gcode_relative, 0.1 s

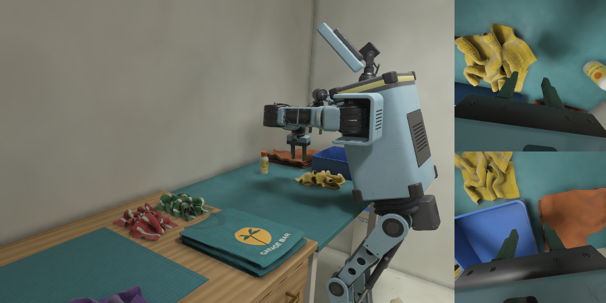R 441 -347 1026, 0 9 -100, 100 0 0, 51. L 417 -112 924, 0 -15 -99, 100 1 0, 49. Base. Camera -391 1504 1381, 60 -76 -24, -78 -62 2

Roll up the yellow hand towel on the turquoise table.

T2 G91 G1 X-0.9 Y-1.3 Z-7.0 A0.9 B0.1 C-3.2 S48.8
